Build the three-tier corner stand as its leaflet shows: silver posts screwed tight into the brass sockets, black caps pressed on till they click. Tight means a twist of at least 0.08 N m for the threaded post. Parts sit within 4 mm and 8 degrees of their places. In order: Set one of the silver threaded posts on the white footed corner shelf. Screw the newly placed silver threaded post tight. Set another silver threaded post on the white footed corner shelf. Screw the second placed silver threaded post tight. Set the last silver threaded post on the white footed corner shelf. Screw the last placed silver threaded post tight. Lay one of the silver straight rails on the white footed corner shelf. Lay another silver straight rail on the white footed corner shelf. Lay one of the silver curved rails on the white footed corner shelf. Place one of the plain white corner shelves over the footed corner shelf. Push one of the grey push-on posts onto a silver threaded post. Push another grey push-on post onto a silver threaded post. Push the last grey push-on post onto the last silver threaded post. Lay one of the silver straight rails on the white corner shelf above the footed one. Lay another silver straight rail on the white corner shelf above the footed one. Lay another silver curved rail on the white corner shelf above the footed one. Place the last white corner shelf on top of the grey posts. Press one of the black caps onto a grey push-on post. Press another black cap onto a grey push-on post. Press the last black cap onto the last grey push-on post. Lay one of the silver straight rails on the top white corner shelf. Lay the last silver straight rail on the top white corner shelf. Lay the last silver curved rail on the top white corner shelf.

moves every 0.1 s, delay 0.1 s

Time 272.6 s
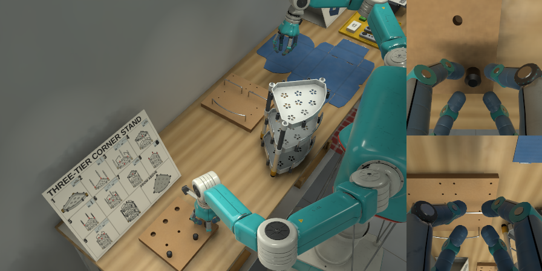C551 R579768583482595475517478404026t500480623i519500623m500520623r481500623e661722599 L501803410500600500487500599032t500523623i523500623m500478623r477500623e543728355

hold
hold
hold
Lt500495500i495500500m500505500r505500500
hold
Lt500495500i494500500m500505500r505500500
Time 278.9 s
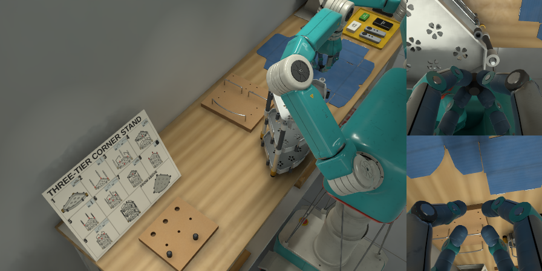C551 R610767594476595480494478403026t500480623i519500623m500520623r481500623e694722590 L597722508500600500487500599012t500512622i512500623m500487623r487500623e555681450

L501498498
hold
hold
hold
L501499499500499500500
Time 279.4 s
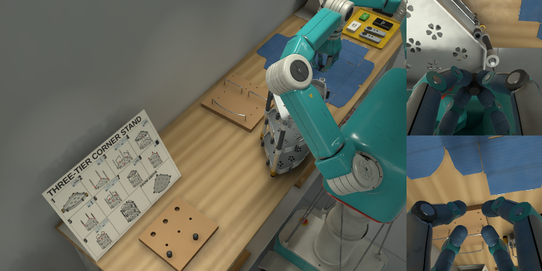C551 R610768594476595480494478403026t500480623i519500623m500520623r481500623e694722590 L597722508500600500487500599012t500512622i512500623m500487623r487500623e555681450

hold
hold
hold
L503499501500505500500 B500500500
L505499503500511500500
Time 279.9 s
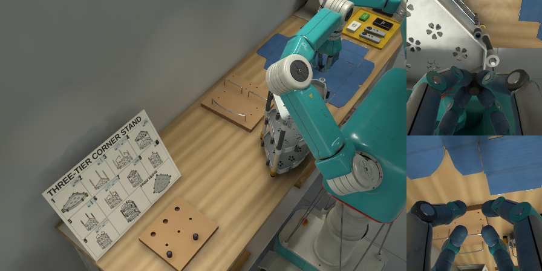C551 R610767594476595480494478403026t500480623i519500623m500520623r481500623e694722590 L597722508500600500487500599012t500512622i512500623m500487623r487500623e555681450

L508499507500519500500
L510499509501526500500
L511503509501528500500
L510506508500525500500
L506510505500516500500
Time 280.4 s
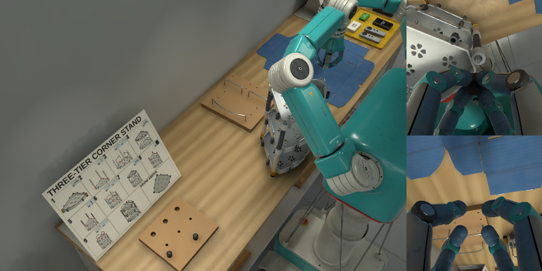C551 R610767594476595480494478403026t500480623i519500623m500520623r481500623e694722590 L601723512500600500524500597012t500512622i512500623m500487623r487500623e557684455

L503512502
L501507499500501500500t500486492i479501487m499522485r522501486
hold
hold
L501505498
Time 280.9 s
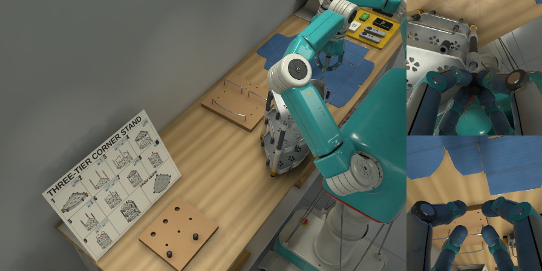C551 R610767594476595480494478403026t500480623i519500623m500520623r481500623e694722590 L603728513500600500538500592012t500513622i512500623m500487622r487500623e557687458

L501511497
L500514497
L501514498
L501512498i479501487m499522486r522501486
L501508499i479501487m499522486r522501486
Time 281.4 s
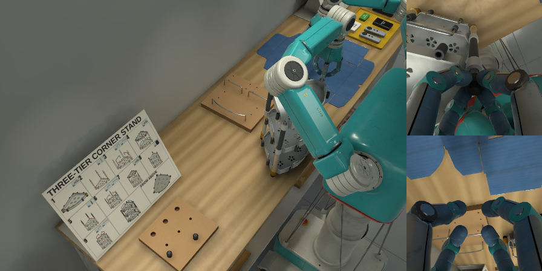C551 R610767594476595480494478403026t500480623i519500623m500520623r481500623e694722590 L603735513500600500538500593012t500513622i512500623m500487622r487500623e555690458

L501506499i479501487m499522486r522501486
L501506499i479501487m499522486r522501486
Li479501487m499522486r522501486
Li479501487m499522486r522501486
Li479501488r522501487
Li479501488r522501487
Lt500483490i475501484m499525483r525501483
L501503499t500476483i466501473m499534472r534501472
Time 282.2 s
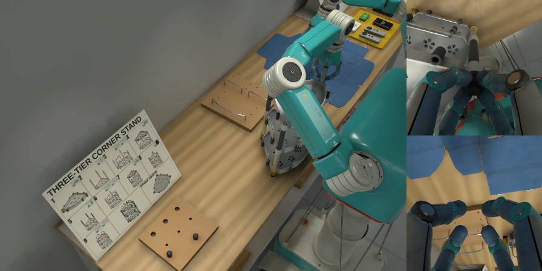C551 R610767594476595480494478403026t500480623i519500623m500520623r481500623e694722590 L603737513500600500538500593012t500513622i512500623m500487622r487500623e554691459

L501506499t500475482i465501471m499535470r535501470
L500508499i465501471r535501471
L500509500t500475482i465501471r535501471
L501509500
L501508499i465500469
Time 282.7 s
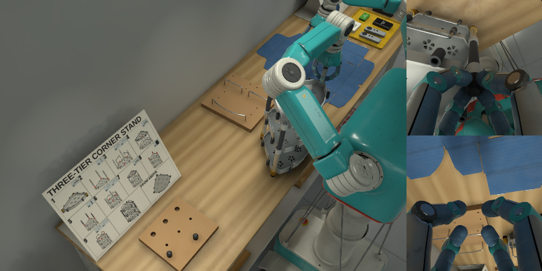C551 R610767594476595481494479403026t500480623i519500623m500520623r481500623e694722590 L603738513500600501538499593011t500512622i512500622m500488622r488500622e554691459

L501504499
L500499499
L500497500
L501495499
hold
hold
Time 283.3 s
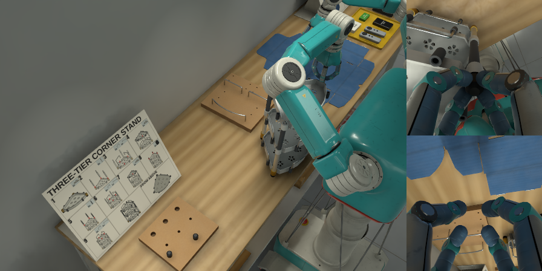C551 R610768594476595480494478403026t500480623i519500623m500520623r481500623e694722590 L603738513500600500538500593011t500512622i512500622m500488622r487500622e554691459

hold
L500500500
L501503500
hold
L501500499
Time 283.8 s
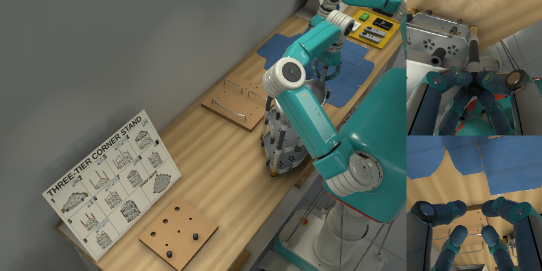C551 R610767594476595480494479403026t500480623i519500623m500520623r481500623e694722590 L603738513500600500538500593011t500512622i512500622m500488622r487500622e554691459

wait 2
Lt500486492i480500487m500520488r520500488
Lt500499500i499500500m500501500r501500500
Lt500502500i501500500m500499500r499500500
Lt500503500i502500500m500498500r498500500
Lt500503499i503500499m500497499r497500499
Lt500507500i508500500m500493500r493500500
L501499499t500507500i509500500m500492500r492500500
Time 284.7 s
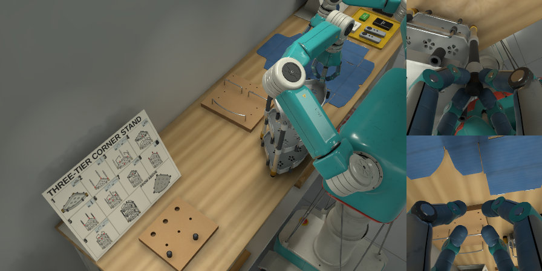C551 R610768594476595480494478403026t500480623i519500623m500520623r481500623e694722590 L603738513500600500538500593018t500516622i515500623m500484622r484500622e554691459

Lt500505501i507500501m500494501r494500501
hold
Lt500501501
Lt500501500
hold
L500495500
L500489500
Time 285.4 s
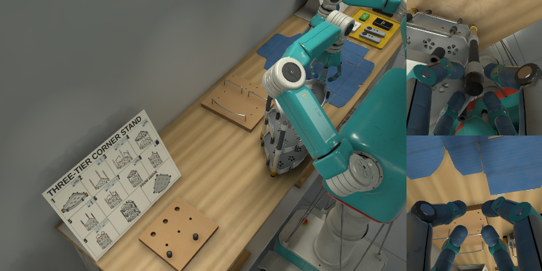C551 R610767594476595480494478403026t500480623i519500623m500520623r481500623e694722590 L603738513500600500538500593032t500523623i523500623m500478623r478500623e554691459

L499479498
L496470497
L484471490500499500500
L468480479500498500500
L456492471500497500500
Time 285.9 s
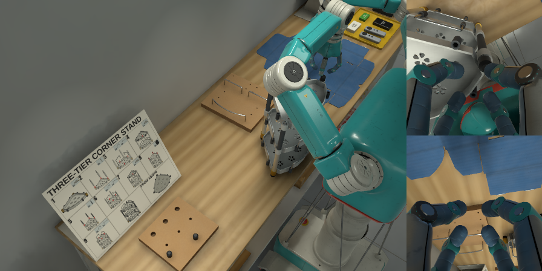C551 R610767594476595480494478403026t500480623i519500623m500520623r481500623e694722590 L598726509500600500537500593032t500523623i523500623m500478623r478500623e554687455

L452503468500497500500
L452509468500497500500
L452510468499497500500
L451510467499497500500e472511456
L451510467500497501500
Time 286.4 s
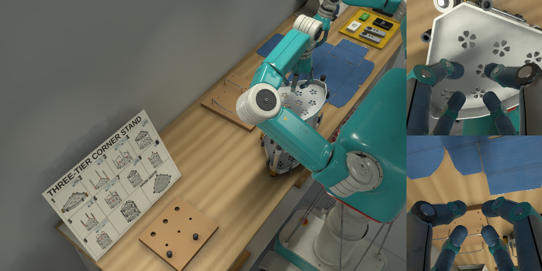C551 R610767594476595480494478403026t500480623i519500623m500520623r481500623e694722590 L571729492501600500532500595032t500523623i523500623m500478623r478500623e535691434

L451510467500497501500
L452509468499497500500
L451509468499497500500
L452510468500497501500
L452510467500497501500
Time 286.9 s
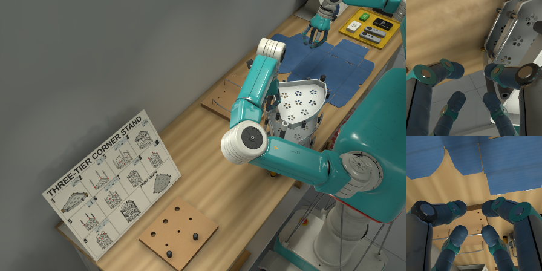C551 R610768594476595480494478403026t500480623i519500623m500520623r481500623e694722590 L544735474501600500526500597032t500523623i523500623m500478623r478500623e525699409

L451509467499497500500
L450509468499496500500e501509464
L451510468500496501500e503508468
L453513468500497501500e504508471
L454517469500497501500e503511475
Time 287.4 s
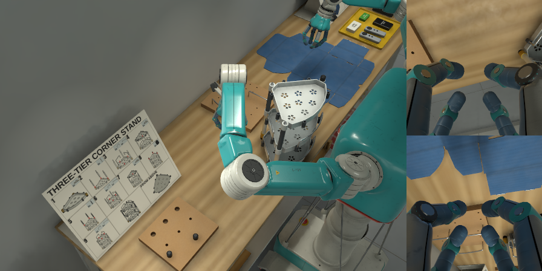C551 R610768594476595480494478403026t500480623i519500623m500520623r481500623e694722590 L517741456500600500520500598032t500523623i523500623m500478623r478500623e524706388

L459526472e502513480
L466538477499498500500e501514484
L477547483
L488553490
L496555495
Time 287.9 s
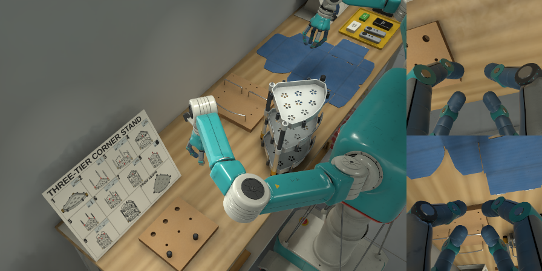C551 R610767594476595480494478403026t500480623i519500623m500520623r481500623e694722590 L499761444501600500516500599032t500523623i523500623m500478623r478500623e525713377

L500551498
L501541499
L501528499
L501515500
L501506500
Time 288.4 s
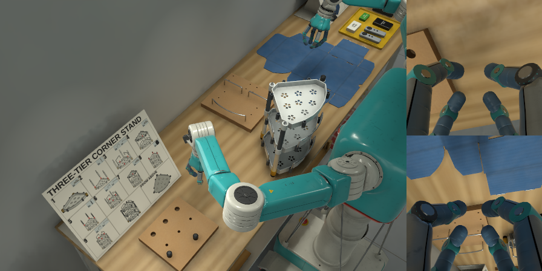C551 R610767594476595480494478403026t500480623i519500623m500520623r481500623e694722590 L498784443500600499516501599032t500523623i523500623m500478623r478500623e524721376

hold
hold
L501498499
B500500504
B500500517
R500499499 B500500536
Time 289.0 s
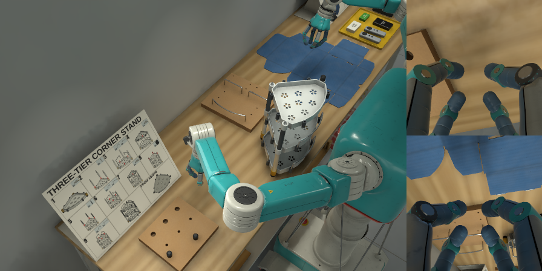C551 R610767594476595480494478403026t500480623i519500623m500520623r481500623e694722590 L498785443500600500515500599032t500523623i523500623m500478623r478500623e524722376

L501498498 B500501551
R499498499 L500499498 B500503559
R499499500 B500504562
B500506558
B501508546
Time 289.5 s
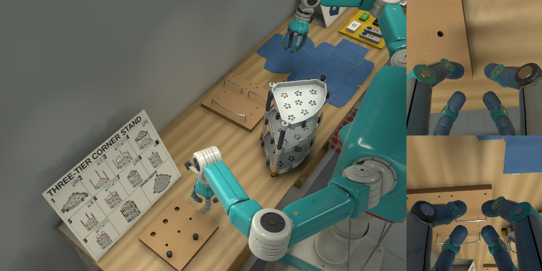C551 R585767586480595476512478403026t500480623i519500623m500520623r481500623e668722598 L503785417500600500497500600032t500523623i523500623m500478623r478500623e541722356

B501510531
hold
R503498501 L501498502
hold
hold
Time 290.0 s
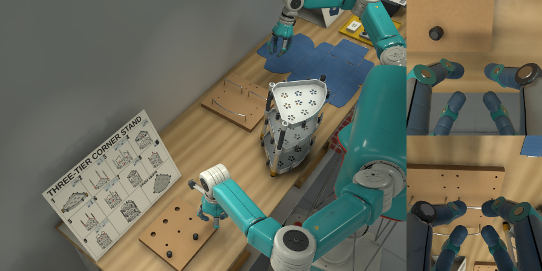C551 R574767580483595475521478405026t500480623i519500623m500520623r481500623e655722600 L507785405500600500488500599032t500523623i523500623m500478623r478500623e551722347

hold
hold
hold
L494501497 B500500500
L485504494
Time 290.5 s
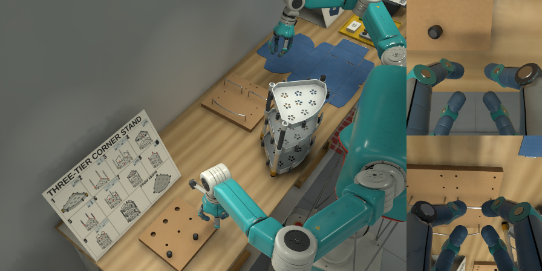C551 R574767580483595475521478405026t500480623i519500623m500520623r481500623e656722600 L508785405500600500488500599032t500523623i523500623m500478623r478500623e551722347

L476507489
L469509488
R500499501 L472509491
L481505493
L491501496
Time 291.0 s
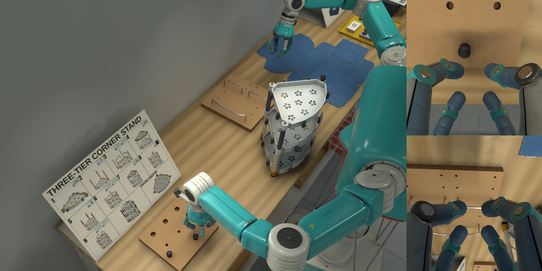C551 R574767580483595475521478405026t500480623i519500623m500520623r481500623e656722600 L495789400501600500488500599032t500523623i523500623m500478623r478500623e548726351

hold
R501499500
hold
L501500499
L501506500
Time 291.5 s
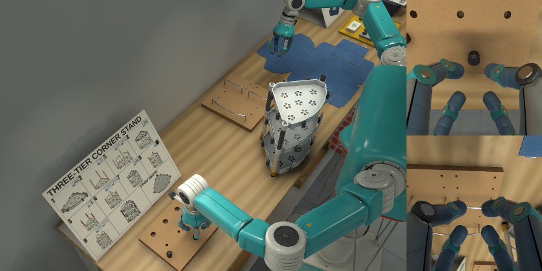C551 R574767580483595475521478405026t500480623i519500623m500520623r481500623e656722600 L492790399501600500487500599032t500523623i523500623m500478623r478500623e547727352

L500514500
L500522500
L501526500
L501523501
L501518500
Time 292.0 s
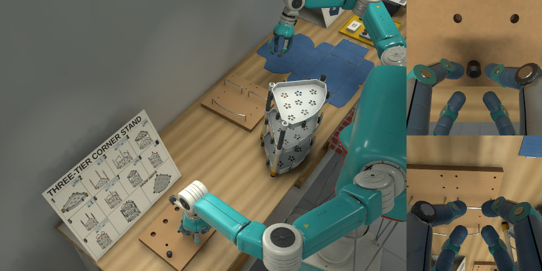C551 R574767580483595475521478405026t500480623i519500623m500520623r481500623e656722600 L492799399501600500487500599032t500523623i523500623m500478623r478500623e546731353

L501509499
L502502499
R500499499 L502499499
hold
Lt500496500i495500500m500504500r504500500
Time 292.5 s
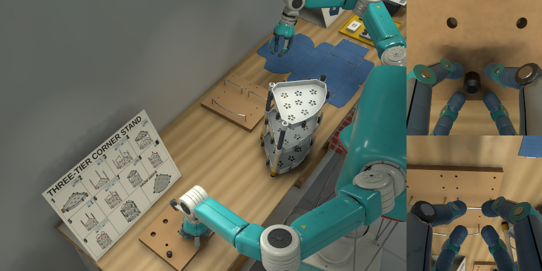C551 R574767580483595475521478405026t500480623i519500623m500520623r481500623e656722600 L492805399500600500487500599032t500523623i523500623m500478623r478500623e546733353

Lt500495500r505500500
Li494500500m500505500
Lt500495500i494500500m500505500r505500500
L500498499t500495500i494500500m500505500r505500500
Li494500500m500505500r505500500
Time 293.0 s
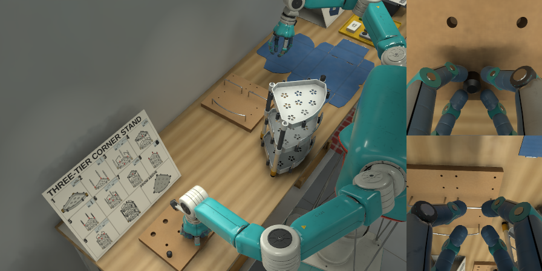C551 R574767580483595475521478405026t500480623i519500623m500520623r481500623e656722600 L492805399500600500487500599022t500518623i517500624m500482623r482500623e546733353

Lt500495500i494500499m500505500r505500500
Lt500497500i498500499m500503500r501500500
Lt500495497i490500495m500509495r509500495
L501499500t500489493i482500489m500517489r518500489
Lt500485490i476500485m500523485r524500485
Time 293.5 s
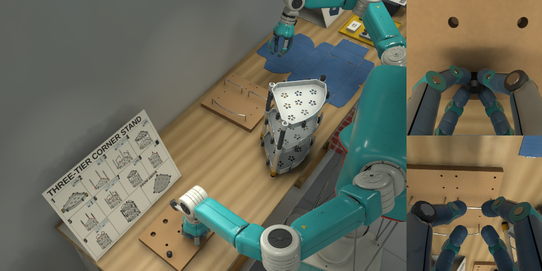C551 R574767580483595475521478405026t500480623i519500623m500520623r481500623e656722600 L492805399500600500487500599015t500514624i514500624m500486624r485500624e546733353

Lr522500486
Lt500486492i478500486m500521487r521500487
hold
hold
L501491500
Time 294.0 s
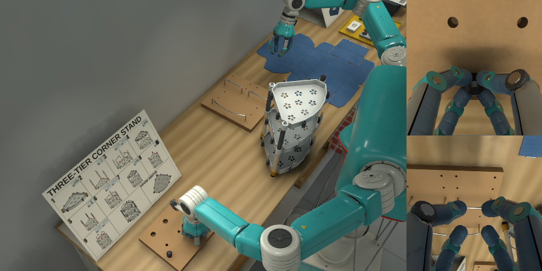C551 R574767580483595475521478405026t500480623i519500623m500520623r481500623e656722600 L492805399500600500487500599012t500512622i512500623m500487622r487500622e546733353

L502481502
L506472510
L512466518
L518466529
L524469537
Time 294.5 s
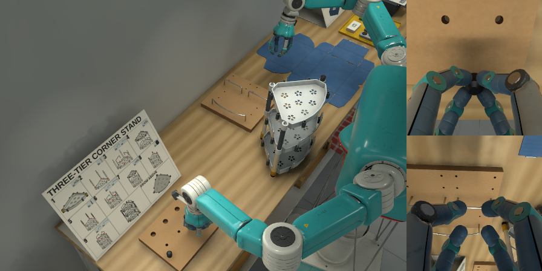C551 R574767580483595475521478405026t500480623i519500623m500520623r481500623e656722600 L495794404500600500488500599012t500512622i512500623m500487622r487500622e546729353

L527470541e494485514
L527469543e493485517
L528469543501500500500
L528470543
L527470543
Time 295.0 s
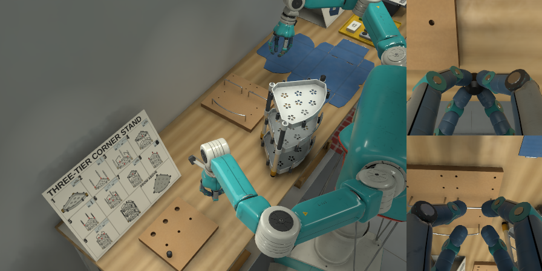C551 R574767580483595475521478405026t500480623i519500623m500520623r481500623e656722600 L509778426500600500488500599012t500512622i512500623m500487622r487500622e543722361

L527469543500499500500
L528469543
L528469542
L528469542
L527469543
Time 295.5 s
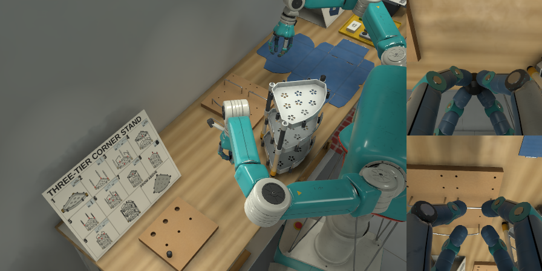C551 R574767580483595475521479405026t500480623i519500623m500520623r481500623e656722600 L523762449500600500487500599012t500512622i512500623m500487622r487500622e538715378

L527469543e502481541
L527470542
L528469543501500500500
L528469543
L528469542
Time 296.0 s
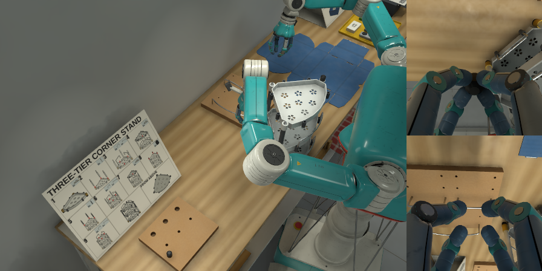C551 R574767580483595475521479405026t500480623i519500623m500520623r481500623e656722600 L538746473500600500487500599012t500512622i512500623m500487622r487500622e539706401

L527469542
L527469543
L527470542
L526474539
L522480533
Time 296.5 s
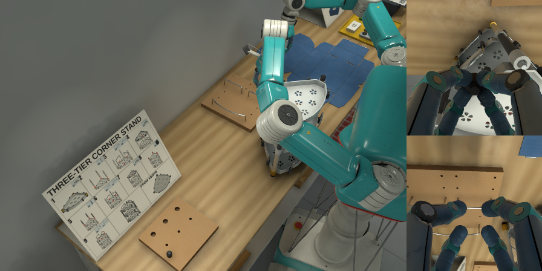C551 R574767580483595475521479405026t500480623i519500623m500520623r481500623e656722600 L553729497500600500488500599012t500512622i512500623m500487622r487500622e550697427

L514494520
L507508508
L502509501501499500500
hold
hold
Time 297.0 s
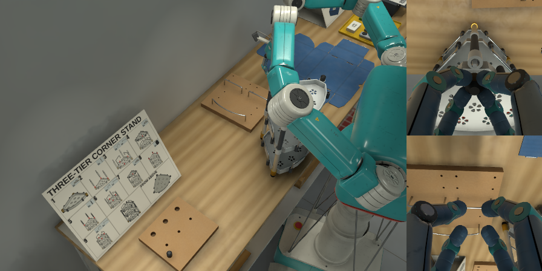C551 R574767580483595475521478405026t500480623i519500623m500520623r481500623e656722600 L559728507500600500487500599012t500512622i512500623m500487622r487500622e556695437

hold
L500507500
L501515501
L501516500
L501513500
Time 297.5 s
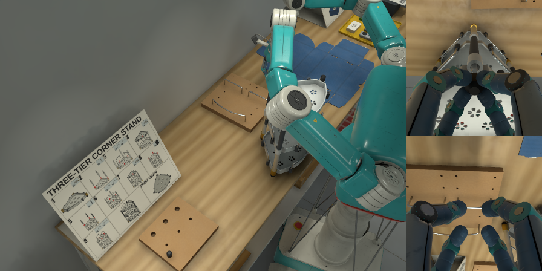C551 R574767580483595475521478405026t500480623i519500623m500520623r481500623e656722600 L559731507500600500487500599012t500512622i512500623m500487622r487500622e555697436

R501498499 L501511499
L502508499
L501504499
hold
hold
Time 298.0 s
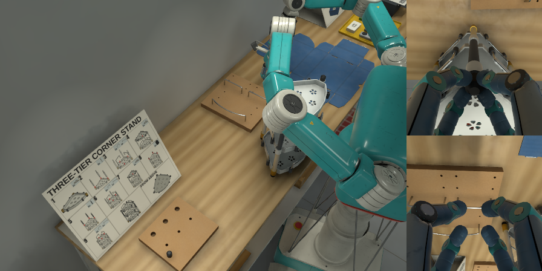C551 R574767580483595475521478405026t500480623i519500623m500520623r481500623e656722600 L559737507500600501487499599012t500512622i512500623m500487622r487500622e553700436

hold
L501503500t500479486i470500477m500529479r530500478
L501505500t500476482i465500471m500534472r535500471
L501507500t500475482i465500470
L501509500m500534472
L500509499t500476482
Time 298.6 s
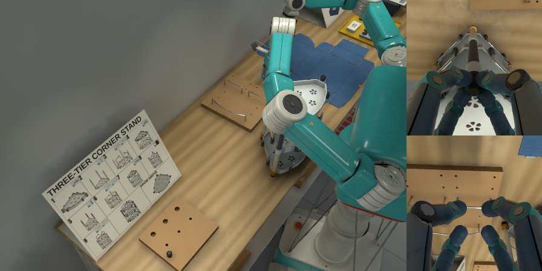C551 R574767580482595475521479405026t500480623i519500623m500520623r481500623e656722600 L559738507500600501486499599011t500512622i512500622m500487622r487500622e553700436

L500507499
L501503500
L501499500
L501496500
L501495499
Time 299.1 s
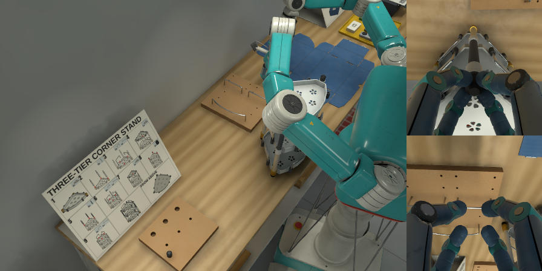C551 R574768580483595475521478405026t500480623i519500623m500520623r481500623e656722600 L559737507500600501486500599011t500512622i512500622m500487622r487500622e553700436

L501495499
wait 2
L501498500
hold
L501501500
L501503500
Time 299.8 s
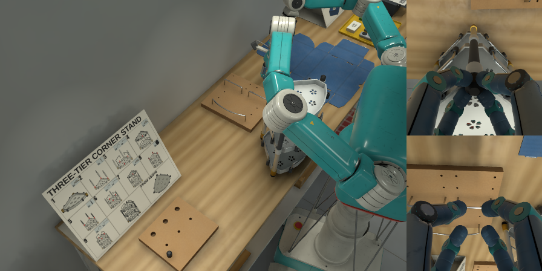C551 R574767580483595475521478405026t500480623i519500623m500520623r481500623e656722600 L559736507500600500487500599011t500512622i512500622m500487622r487500622e553700436

L501502499
hold
hold
hold
Lt500487492i479500487m500520488r520500488
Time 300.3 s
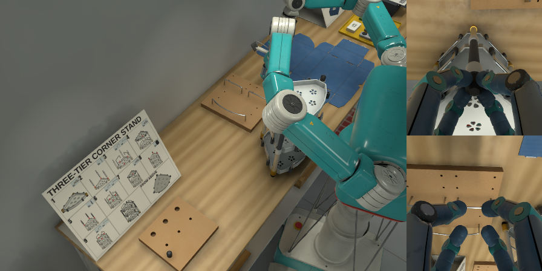C551 R574767580483595475521478405026t500480623i519500623m500520623r481500623e656722600 L559737507500600501487499599011t500512622i512500622m500487622r487500622e553700436

L501499500t500501500i499500500m500501500r501500500
Lt500501500i501500500m500499500r499500500
Lt500502500i502500500m500498500r498500500
Lt500503499i503500499m500497499r497500499
Lt500507500i508500500m500493500r493500500
